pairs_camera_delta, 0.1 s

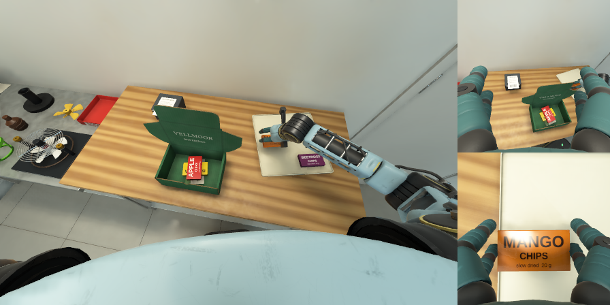R 193 -72 708, -4 -1 100, 100 -7 4, 92, tips 19 -55 131, 19 54 131, -19 56 131, -19 -56 130. L -348 -147 181, 40 -53 75, 92 27 -30, 112, tips 19 66 131, 19 -66 131, -19 -66 131, -19 66 131. Base. Head -5 60. Camera 647, 0 -49 -87

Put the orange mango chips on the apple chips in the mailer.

R: position x=-32 y=+37 z=-30 rotation rx=+0.0 ry=-0.5 rz=-0.9 grip=+1 thumb thumb_x=+0 thumb_y=+0 thumb_z=+0 index index_x=+0 index_y=+0 index_z=-1 middle middle_x=+0 middle_y=-7 middle_z=+1 ring ring_x=+0 ring_y=+8 ring_z=+2 | L: position x=+0 y=+0 z=+0 index index_x=+0 index_y=+0 index_z=+0 middle middle_x=+0 middle_y=+0 middle_z=+0 ring ring_x=+0 ring_y=+0 ring_z=+0 | base forward=+0 left=+0 turn_left=+0.0
